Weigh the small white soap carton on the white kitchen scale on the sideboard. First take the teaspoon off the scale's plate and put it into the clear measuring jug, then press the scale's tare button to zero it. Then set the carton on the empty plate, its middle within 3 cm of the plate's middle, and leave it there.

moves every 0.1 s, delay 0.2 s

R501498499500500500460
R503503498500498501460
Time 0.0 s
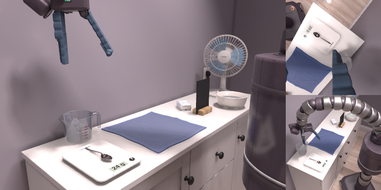C514 R444518424500600500400500497116e498418412

R507511497499494502460
R513522496499490504460
R519532495498486505460
R522538493497483505472
R522540492497482506500
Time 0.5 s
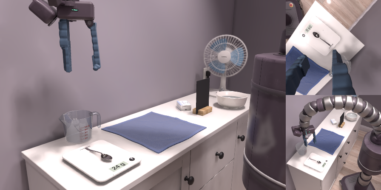C514 R447526423496600498401496486056e500418412

R522540492497482506500
R522539492498482507500
R521540493498482507500
R522542493497482506500
R521545493497482506500
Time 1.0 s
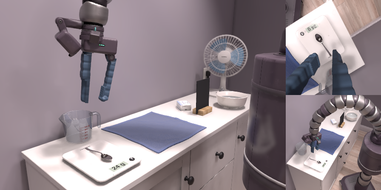C514 R459549419487599490413484454037e506425418

R518546494498483506500
R517542494499486505500
R512532496499490503500
R506517498500495502500
R503506499500498501500
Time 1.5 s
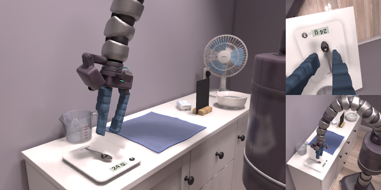C514 R468573416482596481432473432037e509443431

hold
hold
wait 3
R501497499
hold
hold
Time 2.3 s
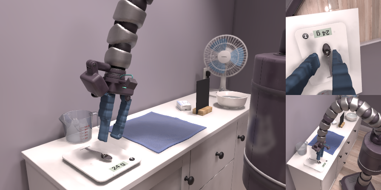C514 R469577416481596480435472429037e510448433

R501500498
R499508497
R497517496
R497525495
R498527494
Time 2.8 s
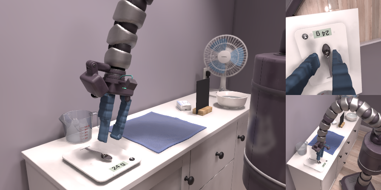C514 R468578416481596480435472429037e509449433

R498522496501501501500
R500516499501501501489
R501510500
R500506499
R500504499
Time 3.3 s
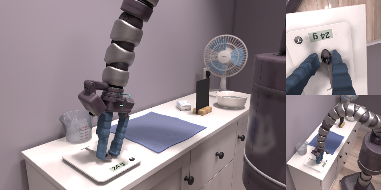C514 R467591414482596480434472430034e506461431

R500504499
R501503499500500500490
R501503499500500500490
R501502499500500500490
hold
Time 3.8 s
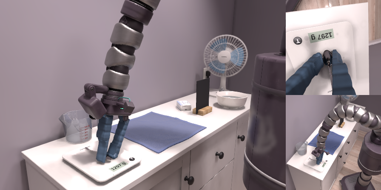C514 R467593414481596480434473430027e505463430

hold
R500496498
R500489498
R501479499
R502472500
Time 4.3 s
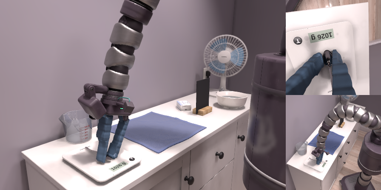C514 R467592414482596480434473430026e505462430

R501475501
R501483499499500500500
R500490498
hold
hold
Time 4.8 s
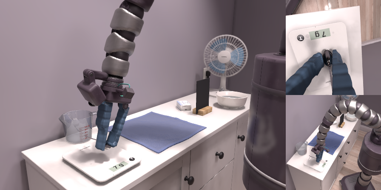C514 R467582414481596480434473430026e507453431

hold
R499493503496505500500
R496487507491510500500
R492479511486516501500
R488474515482522501500
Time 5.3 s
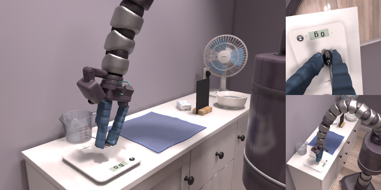C514 R466580414481596479432471432026e508452433

R488471517479525501500
R488471517479525501500
R488470517479525501500e521505526
R487470518478525501500e519505526
R486470520478525501500e518503526
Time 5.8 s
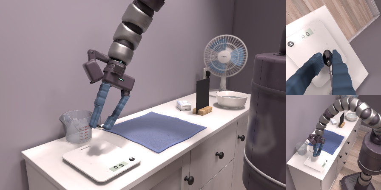C514 R461567423467585459414455476026e522453448

R485470522478526501500e518505524
R484472523479525501500e517507519
R482474527479525502500e516510517
R480476532479525502500e512511516
R479479536479525502500e510513513
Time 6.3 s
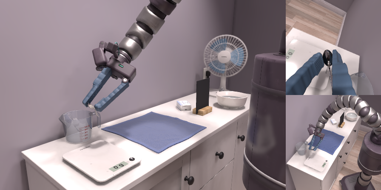C514 R452552434444566449417457536026e531454461

R476482540479526501500
R474486544480526501500
R473489547481524501500
R474491546483522501500
R480495537487518501500
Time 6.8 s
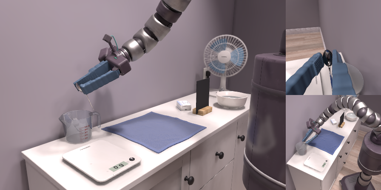C514 R439542455421546459446481582026e534461467

R486495526492514501500
R494498511496508501500
R499499501
hold
hold
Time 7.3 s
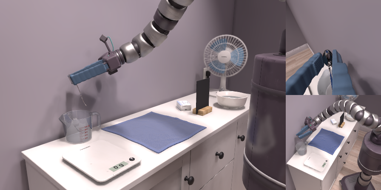C514 R429539472411538473471500596026e531467467

hold
hold
R502499499
R502499499
R502499499
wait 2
R501507499
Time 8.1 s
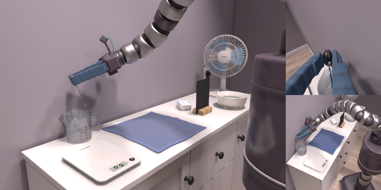C514 R430540472411537473471500596026e531468467

R502517499
R502529499
R501535498
R502541498
R502539498
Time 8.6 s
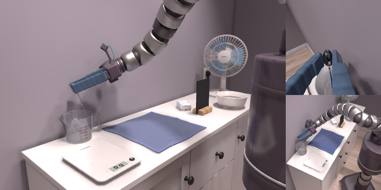C514 R430550472412538472470500595026e529474466

R502531497
R501523498
R501514500
R502512500500501500510
hold
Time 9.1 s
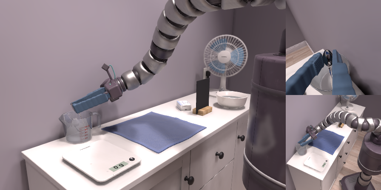C514 R430567471411537473471500596026e524492463

R501500499
hold
hold
hold
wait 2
R500497499
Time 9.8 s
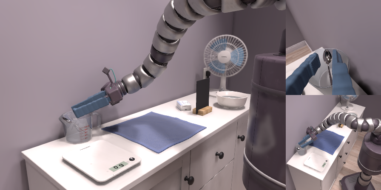C514 R430570471411537473471500596036e524496463

hold
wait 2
R507489501
R514480503501499499500
R521471503e517472505
R526469500501498498503
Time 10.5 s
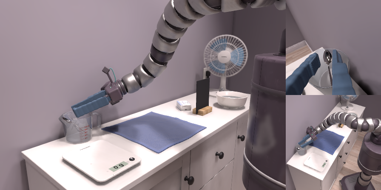C514 R431569471411537473471500596036e524494463

R529475487502494493500
R530485473504490488500
R531495463506487485500
R533503455507484483500
R534511455509484482500
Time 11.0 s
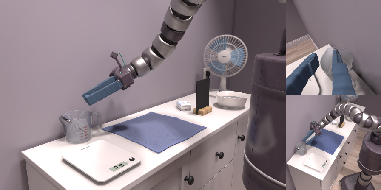C514 R444557468417547470465499594039e536474466

R535520456510484482500
R534524458510485483500
R534528459511485483500
R533528460512485484500
R533527458512485484500
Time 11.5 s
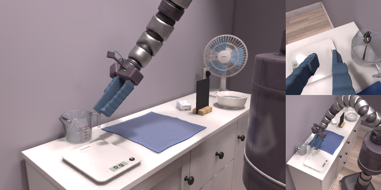C514 R461565445444574462442498581039e535457465

R533524460513485485500
R534522460514486486500
R529518467513488488500
R522513474509491491500
R513507485505494494500
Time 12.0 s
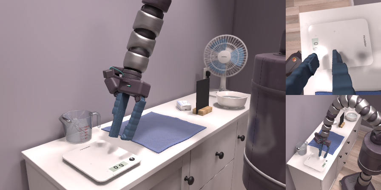C514 R476578426472591470424498565039e518451447

R507502493
hold
hold
hold
hold
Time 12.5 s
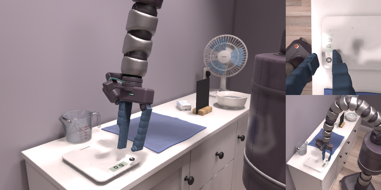C514 R484584417485597478417500555039e511450435

R501499498
hold
R501499498
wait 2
R502499499501500500471
R508504495
R513510491
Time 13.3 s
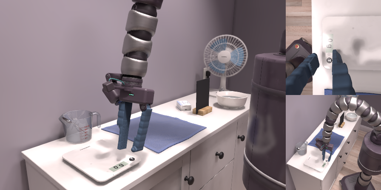C514 R484584416486597478417500555039e510451435

R513514491
R509514494
R505512497
R502509500
hold
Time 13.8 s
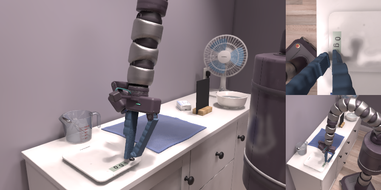C514 R489591413486597478417500555010e512456436

hold
R500489500
R501479504500499500540
R504473519502496500540
R507473535504494499540
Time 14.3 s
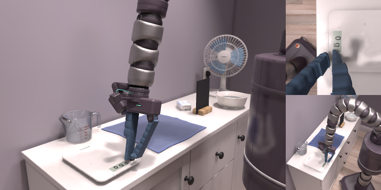C514 R489590413486597479417500555010e512457436

R510477545505492498540
R511483551506491498538
R512487554506491498500
R514489553506491498500
R516491554506492498500
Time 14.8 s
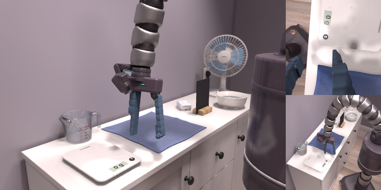C514 R493578435489598485410497544080e516444441

R517492553506492498500
R517493554506493498500
R518493554505493498500
R519494553505493498500
R517494554506493499500
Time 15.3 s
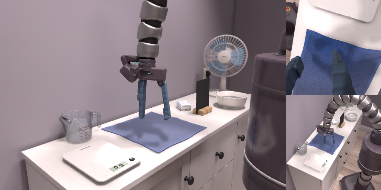C514 R501574464494600493405496530080e523441454

R518494553506493498500
R518494552506493498500
R517494553506493499500
R518494554506493499500
R517493554506493499500
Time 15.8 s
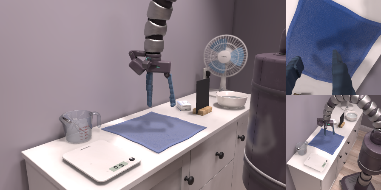C514 R509572493496600500401496516080e531442468

R518493553505493498500
R520495553506493498500
R522497551506494499500
R525497549505494500500
R529498548505494499500
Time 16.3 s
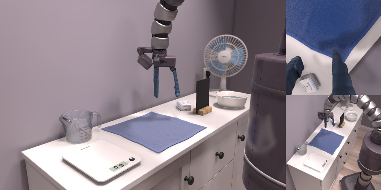C514 R519569522498600508400498503080e540445481

R532502546505495499500
R535505543504496499500
R538506540504496499500
R539506536504496500500
R532506526
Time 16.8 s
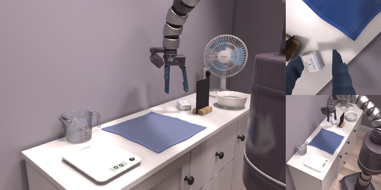C514 R534570548498599514400499493080e552453494

R523503519502499500500
R512501510502499499500
hold
hold
hold
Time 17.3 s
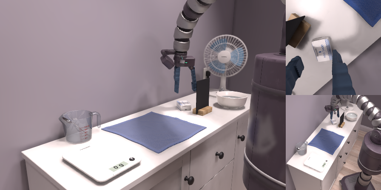C514 R547573559498599517401500489080e562459501

R501508502
R502519505
R502529508
R502532509501499500500
R502531506
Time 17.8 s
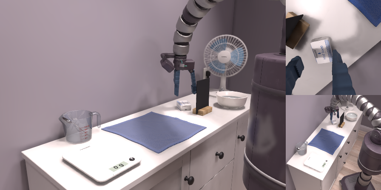C514 R547579561499599517401500490080e562463502

R502528504
R503520503501500501500
R505516501
R504506501
R501500500
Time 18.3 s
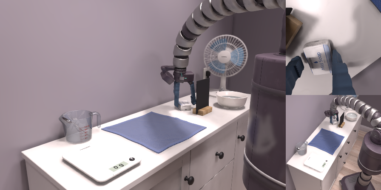C514 R548594564498599517401500489080e563481505

hold
R500498500500500500479
hold
hold
hold
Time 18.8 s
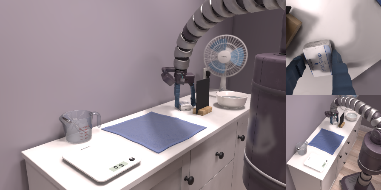C514 R548596565498599517401500489069e563483505

R501497499
R501492499
R501485499
R500477499
R500472499
R501476498
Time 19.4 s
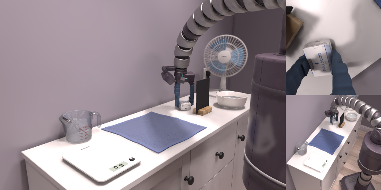C514 R548594564498599517401500489061e563480505

R501482499
R501489500
hold
hold
hold
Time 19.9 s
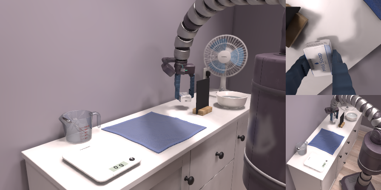C514 R548583564498598517401500489061e564471505

R495495490500499500500
R488492480500497500500
R480488468501495500500
R475488459500494500500
R472487454499494500500
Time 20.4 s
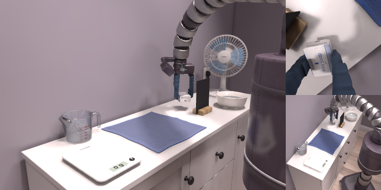C514 R546582561497598517401500487061e562467503

R471490453499494500500
R471492453499494500500
R471493453499493500500
R470496452499493500500
R471498452498493500500
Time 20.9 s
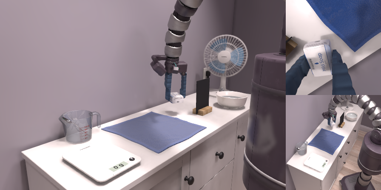C514 R531577537496598518403500476061e550453489

R469497453499493500500
R470498451498494500500
R470498453499494500500
R470498452499493500500
R470497452499493500500
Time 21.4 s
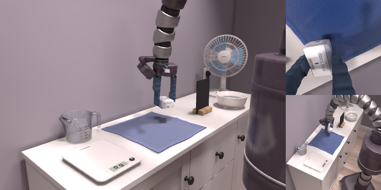C514 R515576511494598517407501464061e535447473

R469496453499493501500
R469498452499493501500
R470499451499493500500
R470498453499493500500
R469497452499493501500
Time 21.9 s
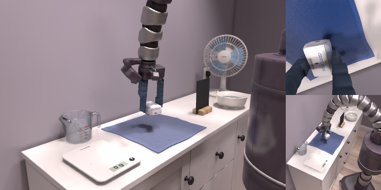C514 R498576486492598517412501452061e520445453

R470498452499493501500
R470498452499493500500
R470498453498494500500
R469498452498494501500
R468499452499493501500
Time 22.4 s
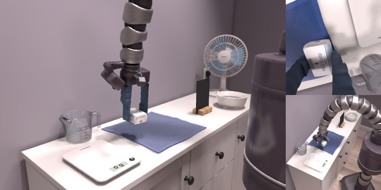C514 R482576460490598516419501442061e508445432

R469502452500493501500
R470506453499493501500
R472510454499493500500
R474513459499494500500
R476516464499495501500
